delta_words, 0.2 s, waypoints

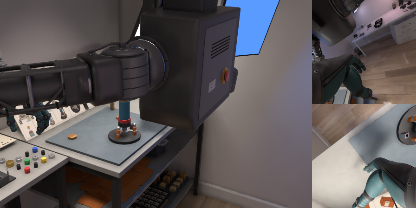R -13 598 1670, 5 29 96, -21 94 -27, 96, tips 15 -12 123, 23 102 125, 6 106 125, -10 40 66. L -345 417 854, 0 100 -1, -100 0 7, 58, tips 15 -10 124, 24 -83 125, 6 -84 125, -10 -40 66. Base. Camera 738, 1 37 93, 100 -3 0

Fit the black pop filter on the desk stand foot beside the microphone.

R left 30 up 20 away 25 tipaway 16 ccw 20 tipright 20t500500500i500503499m500499500r500500500 L right 0 close 1t500500500i500500500m500500500r500500500 B500500500
